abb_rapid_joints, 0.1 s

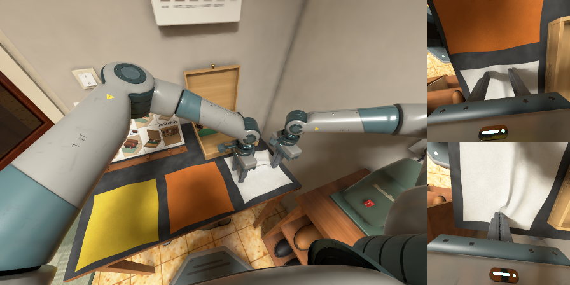R joints 100 68 -120 122 -99 70 -43, 473 -388 14, 0 0 -100, 99 13 0, 2. L joints 100 -14 -115 92 100 -63 19, 450 -195 28, 0 0 -100, 99 13 0, 54. Torso joints 605. Head -11 46. Camera 134 -19 591, 68 -14 -72, -20 -98 0
T_ROB_R: MoveAbsJ [99.7,67.5,-120.3,121.7,-98.6,69.7,-42.7], vmax, fine, tool0;
T_ROB_R: g_MoveTo 2.5;
T_ROB_L: MoveAbsJ [100.0,-13.7,-114.8,92.3,99.8,-62.7,18.8], vmax, fine, tool0;
T_ROB_L: g_MoveTo 54.2;
Set_torso [604.6];
Set_head [-11.5,45.8];

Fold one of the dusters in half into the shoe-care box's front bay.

T_ROB_R: MoveAbsJ [99.6,67.5,-120.4,121.6,-98.7,69.7,-42.7], vmax, fine, tool0;
T_ROB_R: g_MoveTo 0.0;
T_ROB_L: MoveAbsJ [99.8,-13.9,-115.2,92.4,99.0,-62.3,19.4], vmax, fine, tool0;
T_ROB_L: g_MoveTo 51.2;
Set_head [-11.6,45.8];
